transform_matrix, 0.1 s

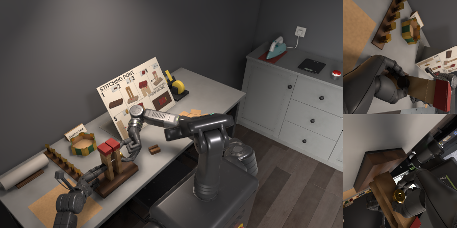R 480 -59 105, -6 100 0, -86 -5 -51, 25, tips 15 27 124, 24 67 125, 6 67 125, -10 40 58, -21 40 52. L 473 40 105, 6 -100 -1, -75 -5 67, 25, tips 16 -28 124, 24 -68 125, 6 -67 125, -10 -41 58, -21 -40 52. Base. Camera -267 414 1000, 54 -57 -61, -73 -69 0
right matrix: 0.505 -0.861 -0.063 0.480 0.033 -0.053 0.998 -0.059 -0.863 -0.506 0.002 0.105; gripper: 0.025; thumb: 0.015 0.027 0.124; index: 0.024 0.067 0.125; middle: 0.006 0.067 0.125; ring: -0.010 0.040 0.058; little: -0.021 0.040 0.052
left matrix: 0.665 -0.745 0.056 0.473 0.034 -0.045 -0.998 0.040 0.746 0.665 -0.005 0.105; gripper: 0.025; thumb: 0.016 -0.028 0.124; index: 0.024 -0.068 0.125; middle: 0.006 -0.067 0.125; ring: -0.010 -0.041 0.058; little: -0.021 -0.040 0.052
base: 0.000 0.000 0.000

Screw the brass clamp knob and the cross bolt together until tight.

right matrix: 0.235 -0.970 -0.063 0.480 0.011 -0.062 0.998 -0.058 -0.972 -0.236 -0.004 0.105; gripper: 0.010; thumb: 0.015 0.029 0.124; index: 0.024 0.066 0.125; middle: 0.006 0.066 0.125; ring: -0.010 0.040 0.059; little: -0.021 0.039 0.052
left matrix: 0.418 -0.906 0.066 0.472 0.024 -0.061 -0.998 0.042 0.908 0.419 -0.004 0.105; gripper: 0.011; thumb: 0.016 -0.031 0.124; index: 0.024 -0.067 0.125; middle: 0.006 -0.066 0.125; ring: -0.010 -0.041 0.059; little: -0.021 -0.040 0.053
